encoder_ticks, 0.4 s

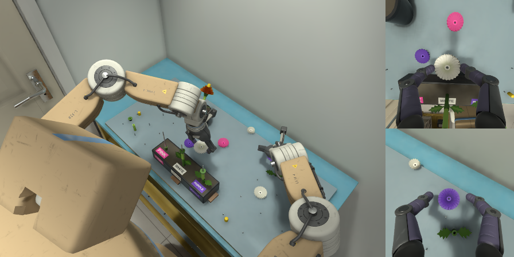R joints 96 14 -112 63 -37 -7 -151, 649 -123 58, 59 25 -77, 39 -92 0, 67, tips 0 -42 146, 0 41 147. L joints 114 -1 -115 75 -67 17 -106, 482 86 92, 18 -1 -98, -4 -100 0, 50, tips 0 28 146, 0 -38 147. Torso joints 446. Base. Camera 26 -281 917, 47 42 -78, 63 -78 -4
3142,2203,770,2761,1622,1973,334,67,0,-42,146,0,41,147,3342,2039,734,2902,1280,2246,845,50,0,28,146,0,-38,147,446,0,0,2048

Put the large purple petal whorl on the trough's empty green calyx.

3142,2202,770,2760,1622,1974,334,68,0,-43,146,0,42,147,3491,2104,793,2997,1234,2359,719,34,0,22,145,0,-29,145,446,0,0,2048
